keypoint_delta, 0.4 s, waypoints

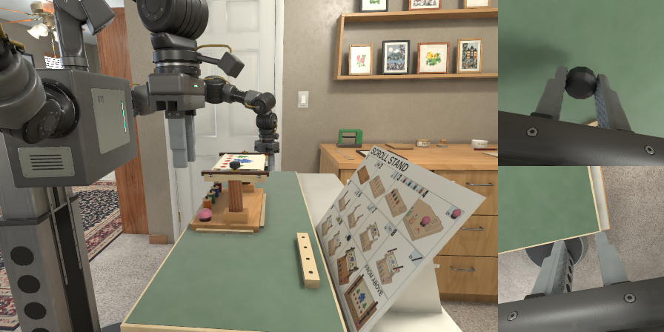R -102 89 420, 0 100 0, -9 0 -100, 31. L 76 307 1190, 0 100 0, 68 0 -73, 30. Base. Camera 399, 0 24 97, 100 1 0

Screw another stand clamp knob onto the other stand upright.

R501500500 L448390411481501523519500476 B500500500
